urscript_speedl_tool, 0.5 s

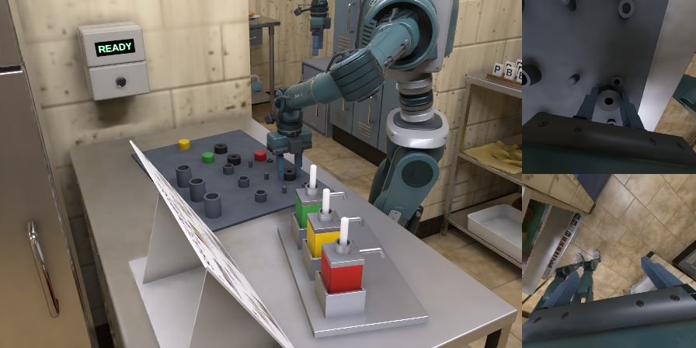R 208 387 1826, 0 100 0, 25 0 97, 110. L 63 574 1143, 0 100 0, 93 0 37, 38. Base. Camera 1475, -1 45 89, 100 2 0

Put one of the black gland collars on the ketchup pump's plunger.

speedl(in_tool([0.000, 0.000, 0.000, 0.00, 0.00, 0.00]), a=5) # right
rq_move(0) # right
speedl(in_tool([-0.058, -0.008, -0.074, 0.00, 0.00, -0.13]), a=5) # left
rq_move(180) # left
set_base([0.000, 0.000, 0.000])
